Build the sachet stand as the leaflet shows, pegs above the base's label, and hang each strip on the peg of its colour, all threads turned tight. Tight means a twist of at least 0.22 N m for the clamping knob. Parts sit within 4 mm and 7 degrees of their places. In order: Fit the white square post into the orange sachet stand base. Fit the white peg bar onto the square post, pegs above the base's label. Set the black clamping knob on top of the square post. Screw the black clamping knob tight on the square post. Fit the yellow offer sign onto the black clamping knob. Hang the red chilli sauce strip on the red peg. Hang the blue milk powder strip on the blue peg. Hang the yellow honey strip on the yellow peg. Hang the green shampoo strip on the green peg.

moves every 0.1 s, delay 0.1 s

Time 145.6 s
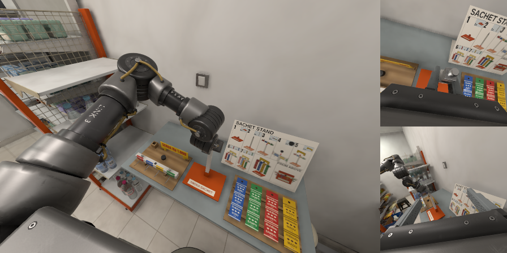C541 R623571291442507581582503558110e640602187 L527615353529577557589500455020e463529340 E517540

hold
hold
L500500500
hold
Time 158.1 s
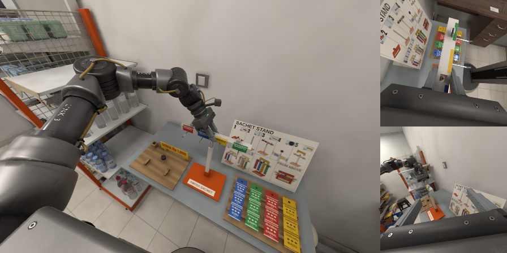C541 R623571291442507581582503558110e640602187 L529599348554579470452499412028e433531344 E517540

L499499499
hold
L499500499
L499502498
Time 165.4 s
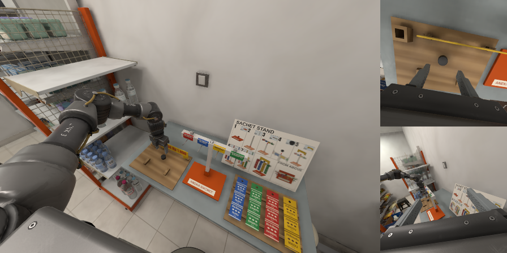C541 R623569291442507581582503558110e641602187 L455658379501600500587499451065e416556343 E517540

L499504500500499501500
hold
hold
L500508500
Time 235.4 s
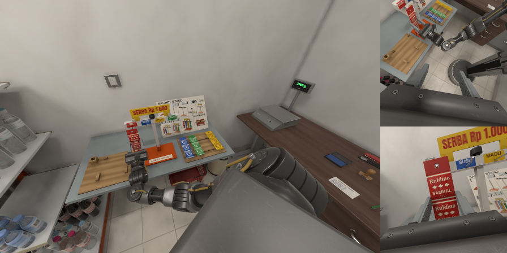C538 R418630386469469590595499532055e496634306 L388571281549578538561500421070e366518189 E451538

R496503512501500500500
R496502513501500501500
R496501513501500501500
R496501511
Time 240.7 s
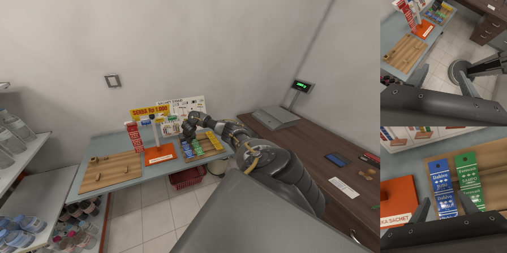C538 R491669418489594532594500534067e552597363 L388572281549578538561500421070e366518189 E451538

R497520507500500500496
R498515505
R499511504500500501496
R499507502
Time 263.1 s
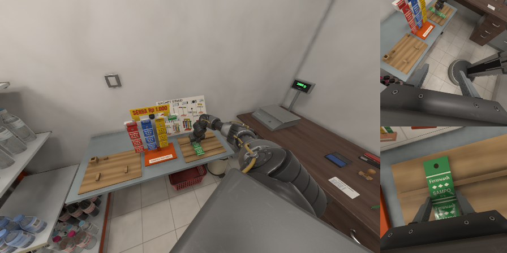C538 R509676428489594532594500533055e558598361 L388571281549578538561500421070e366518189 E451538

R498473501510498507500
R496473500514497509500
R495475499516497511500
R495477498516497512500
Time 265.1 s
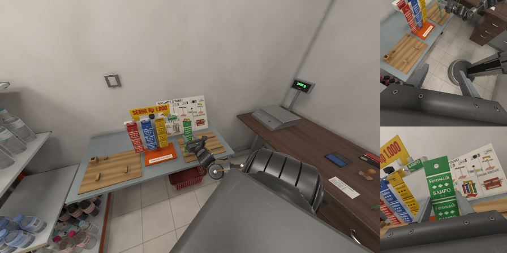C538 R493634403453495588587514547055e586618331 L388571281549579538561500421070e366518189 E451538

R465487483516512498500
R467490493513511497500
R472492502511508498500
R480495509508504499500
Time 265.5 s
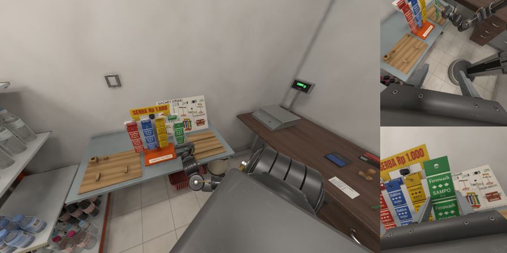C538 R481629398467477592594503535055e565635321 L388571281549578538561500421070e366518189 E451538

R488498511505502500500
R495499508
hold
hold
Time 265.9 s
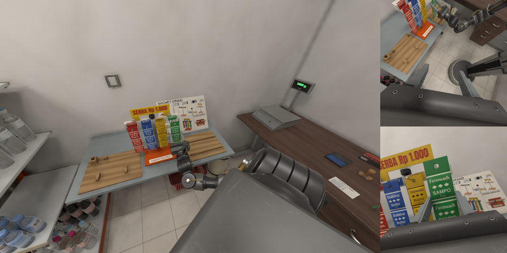C538 R476628401469472591595501532055e555637321 L388571281549579538561500421070e366518189 E451538

hold
R499502503501500500500
R497504506
R496504509502500500500
R496504510
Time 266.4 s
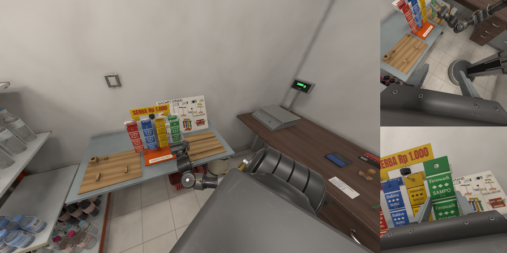C538 R476629402469471591595501532055e554637322 L388571281549578538561500421070e366518189 E451538

R497504511
R497503511501500500500
R496503512
R496502513501500500500
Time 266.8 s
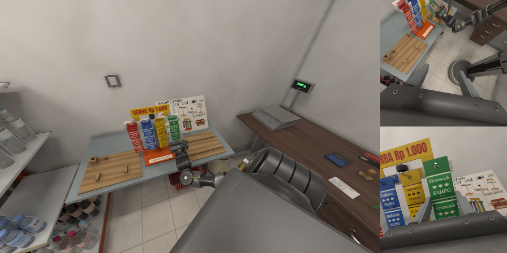C538 R474630406469469590595500532055e551637323 L388571281549578538561500421070e366518189 E451538

R496501513
R497500511501500501500
R498500506
hold
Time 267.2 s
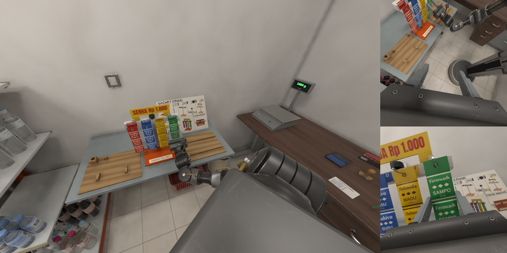C538 R473631411469468590595500532055e548636325 L388571281549578538561500421070e366518189 E451538

R500500500
hold
hold
R500500500500500500512
hold
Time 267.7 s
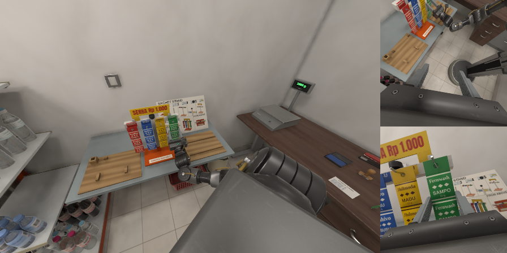C538 R472631412470467590595500532055e547636325 L388571281549578538561500421070e366518189 E451538

hold
hold
R501500495
R504500488
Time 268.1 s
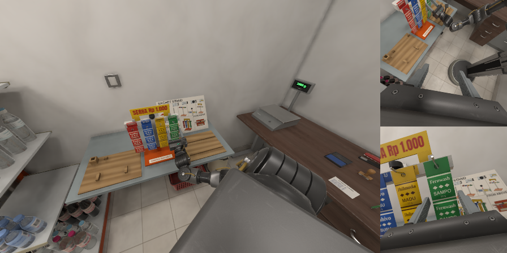C538 R472631412470467590595500532067e547636325 L388571281549578538561500421070e366518189 E451538

R507500479
R511499471500499500500
R513501469499495500500
R515502471497490500500
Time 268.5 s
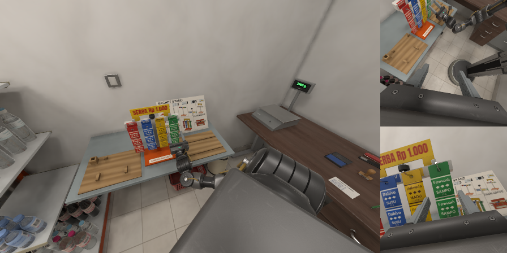C538 R476631403468468589594500533067e552638322 L388571281549578538561500421070e366518189 E451538

R517501477496488499500
R521501482497488498500
R519500488498491498500
R513500493499493498500
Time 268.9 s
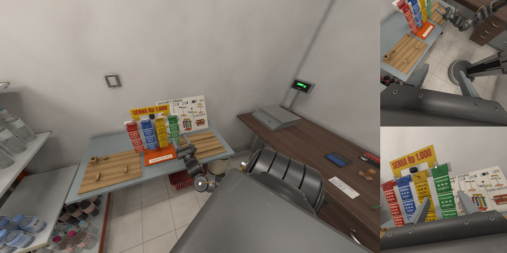C538 R483632394454473585588500548067e569633322 L388571281549578538561500421070e366518189 E451538

R506499496
hold
hold
hold
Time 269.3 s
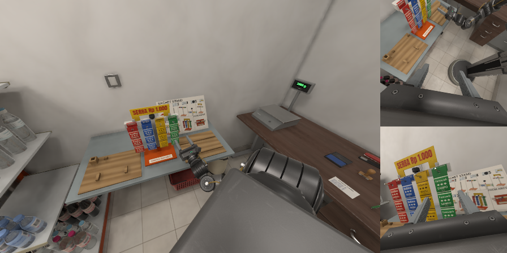C538 R485631392450474583586500552067e577630323 L388571281549578538561500421070e366518189 E451538

hold
hold
hold
hold
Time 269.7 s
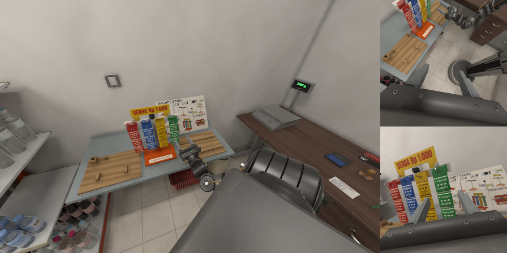C538 R485631392450474583586500551067e576630323 L388571281549578538561500421070e366518189 E451538

hold
hold
hold
hold
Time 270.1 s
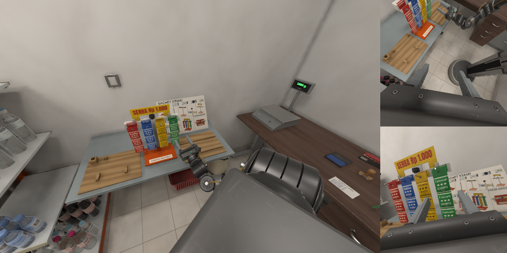C538 R485631392450474583586500551067e576630323 L388571281549578538561500421070e366518189 E451538

done
